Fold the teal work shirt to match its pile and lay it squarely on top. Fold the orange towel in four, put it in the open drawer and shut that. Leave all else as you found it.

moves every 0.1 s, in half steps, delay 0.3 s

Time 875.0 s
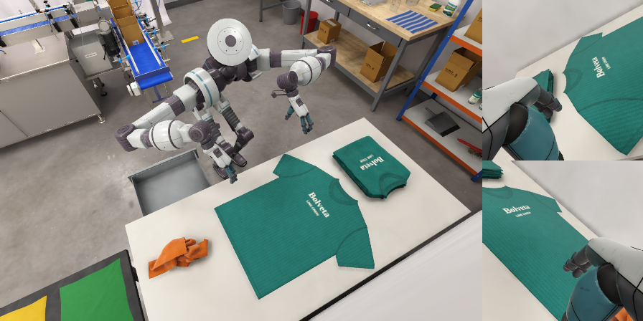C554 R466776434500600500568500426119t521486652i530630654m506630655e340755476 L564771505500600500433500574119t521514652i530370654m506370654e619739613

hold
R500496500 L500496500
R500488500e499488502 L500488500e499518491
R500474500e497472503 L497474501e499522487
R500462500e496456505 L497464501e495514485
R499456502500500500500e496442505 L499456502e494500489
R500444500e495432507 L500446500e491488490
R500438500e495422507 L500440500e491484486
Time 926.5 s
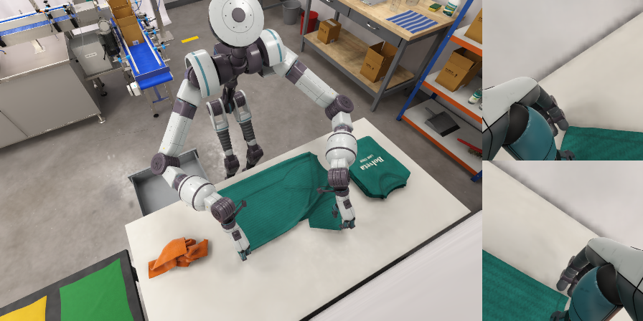C554 R487812349500600500544500410034t521531653i530585655m506585654e388776445 L606812379500600500455499589034t521469653i530415654m506415654e621755516

hold
R499502497 L501502498
hold
hold
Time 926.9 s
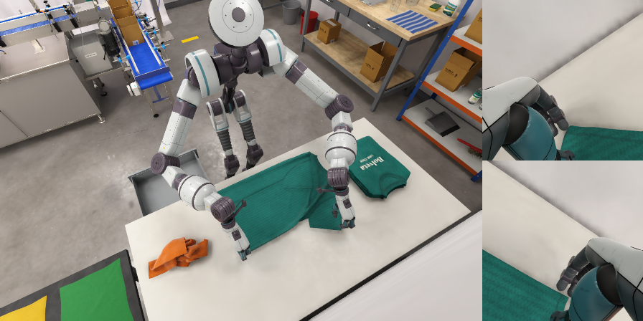C554 R487812349500600500544500410034t521531653i530585655m506585654e388776446 L606812380500600500455500589034t521469653i530415654m506415654e621755517

hold
R501510503 L494510504500502500500
R502522505500498500500 L488518505e501502503
R502528505 L487526507
R503524504 L488520505
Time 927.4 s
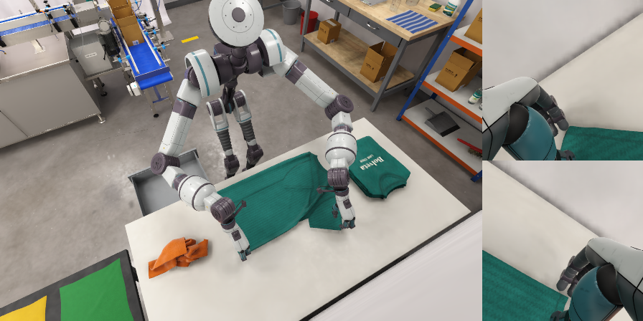C554 R487813348500600500544500410034t521531653i530585655m506585654e388776446 L606812380500600500455500589034t521469653i530415654m506415654e621755516

R501516503 L491516504
hold
hold
hold
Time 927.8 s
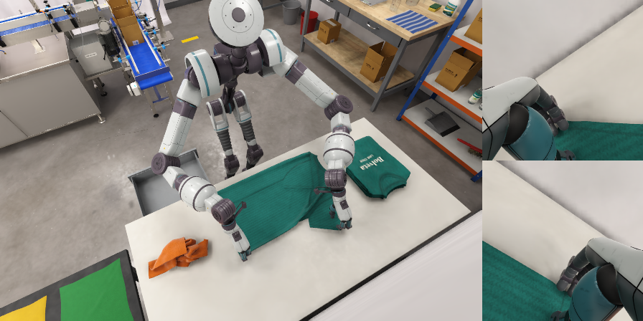C554 R488818350500600500545500411034t521531653i530585655m506585654e388778447 L603817381500600500455500589034t521469653i530415654m506415654e621757517

hold
R500502500 L500502500
R500504500 L500504500
R500506500 L500506500
R500508500 L500508500
R500506500 L500508500
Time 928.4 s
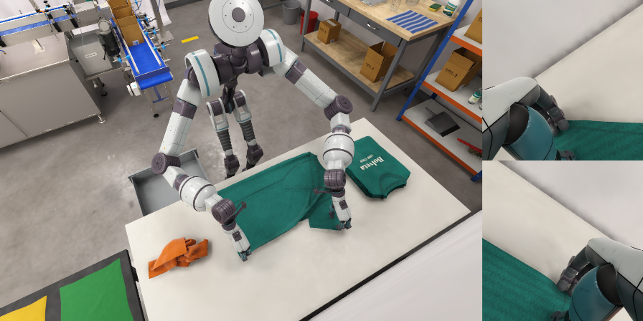C554 R487818350500600500545500411034t521531653i530585655m506585654e388778447 L603817381500600500455500589034t521469653i530415654m506415654e621757517

R500508500t501500500 L500508500
L500508500
L500508500t500501500i500499500
L500510500
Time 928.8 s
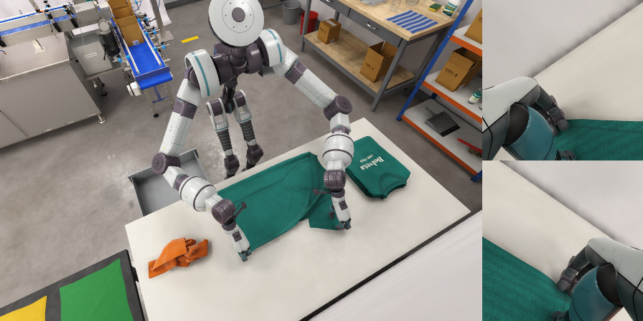C554 R487819350500600500545500411034t521531653i530585655m506585654e388778447 L603819381500600500455500589034t521469653i530415654m506415654e621757517

Rt501499500
hold
Li500499501
Lt500501501
Rm500501501
Lm500500501
Rt501500501i500498500m500500501 Lt500499500i500501500m500501500
Rt500504500i500495500m500496500 Lt500495500i500505500m500504500
R500510500502500501500i500495500m500495500 L500508500t500494500i500506500m500505500
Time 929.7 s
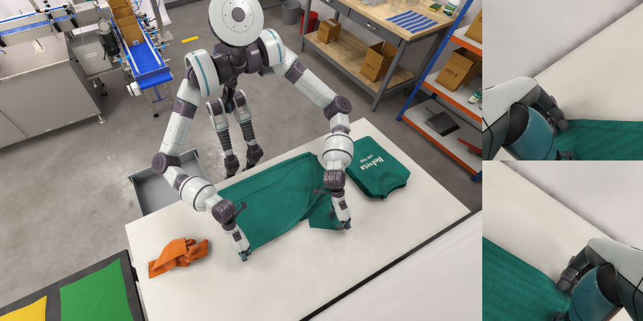C554 R487819350500600500545499411034t521531653i530585655m506585654e388778447 L603819381500600499455501589033t521469654i530415655m506415655e620758517

Rt500505500i500494500m500495500 Lm500505500
R501508498t500505500i500494500m500496500 Lt500494500i500506500m500505500
Ri500494500m500496500 Lt500495500i500506500m500505500
Rt501505500i500494500m500496501 Lt500494500i500506500m500505500
Rt501506500i500494500m500496501 L500510500t500494500i500506500m500505500
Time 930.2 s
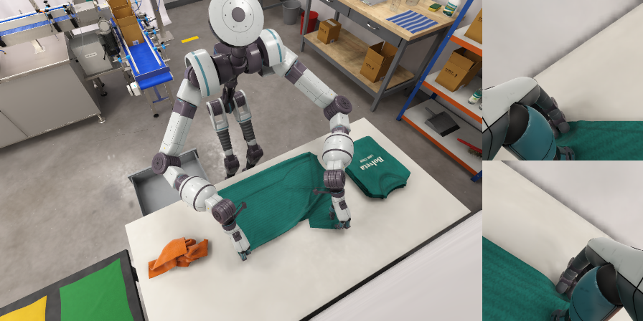C554 R487819350500600500545500411026t521534653i530579655m506580654e388778447 L603819381500600499455501589023t521464654i530421655m506420654e620758517

Ri500494500m500496501 Lt500494500i500506500m500505500
Rt500506500i500493500m500495500 Lt500493499i500506500m500505500
Rt500506500i500493500m500495500 Lt500493499i500506500m500505500
Rt500507500i500493500m500495500 Lt500493500i500506500m500505500
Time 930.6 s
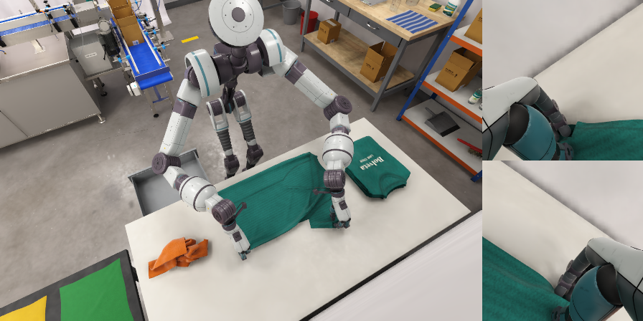C554 R487819350500600500545500411015t521538654i530573655m506575655e389778447 L603818381500600499455501589011t521458654i530428655m506426655e620758517

Rt500507499i500492499m500495500 Li500506499m500505500
Rt500507499m500495500 Lt501494500i500506499m500505500
Rm500495500 L500510500t501492499i500503499m500505500
Rt500503499m500495500 Lt501496499m500505500
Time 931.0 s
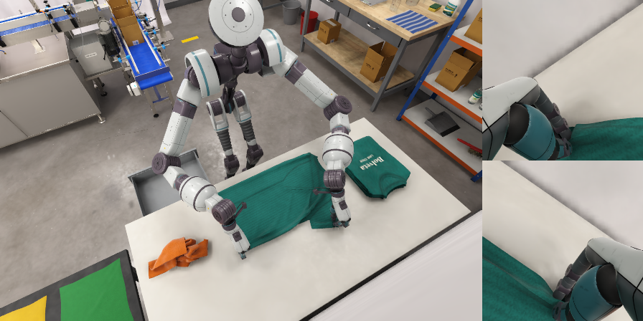C554 R487819350500600500545500411003t521543654i530565656m506569655e389778447 L603818381500600499455501589000t521452654i530434656m506432655e620758517

Rt501508498i499495498m500498499 Lt502484495i499511496m500504498
R500508500t502522493i499486495m500494497 Lt504470488i499520492m501509495
Rt504535486i498478490m501491494 L500508500t506457481i498526488m501512493
Rt505541482i498475488m501489494 Lt506458481
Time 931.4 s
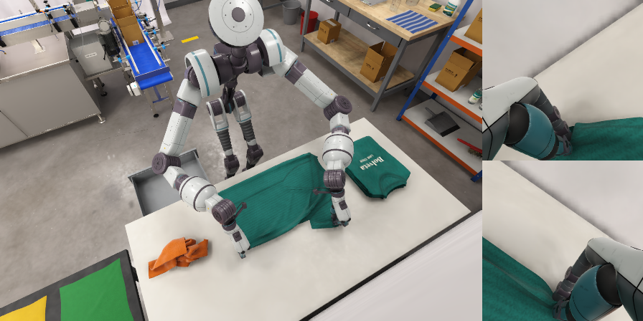C554 R488819350500600500545500411000t521543654i530562655m506564655e389778447 L603818381500600499455501589000t520452655i530437655m506437655e620757517

hold
R499508497m501489494 L503508499
L503510499
R501510498
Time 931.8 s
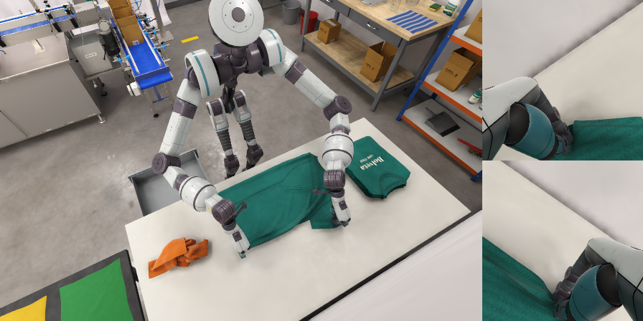C554 R487819350500600500545500411000t521545654i530562655m506564654e389778447 L603819381500600500455500589000t519450654i530441654m506436655e620758517

hold
hold
hold
L500510500
hold
hold
hold
R500508500
hold
hold
R501510498
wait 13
R499504502498500499500 L499498502498500499500
R498498504496500498500 L498486508
R497490505495500497500 L496468513496500498500
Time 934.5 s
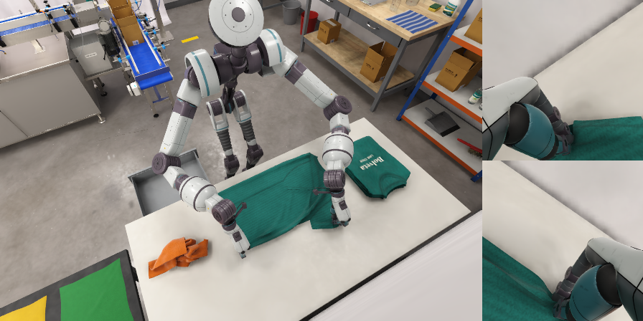C554 R487819350500600500545500411000t521545654i530562655m507564654e389778447 L603819381500600499455501589000t519450654i530441654m505436655e620758517

R496482509495500497500 L494454517495500497500
R491476513493502496500 L488448523495500497500
R490474515493500496500 L485448526493500496500
R490476515491500496500 L484448532493500496500e525486530
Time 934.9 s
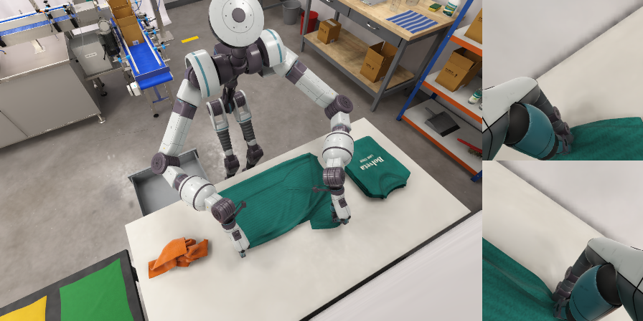C554 R487817350501600498545497411000t521545654i530562655m507564654e387778448 L603814383501600497455503589000t520450654i530441654m505436655e622757519

R492478516491500496500 L482450536491502496500e526484533
R492482521491500496500 L482452540491500496500
R490478520491500496500 L477454542491500496500
R489482521491500496500 L475458546491500496500
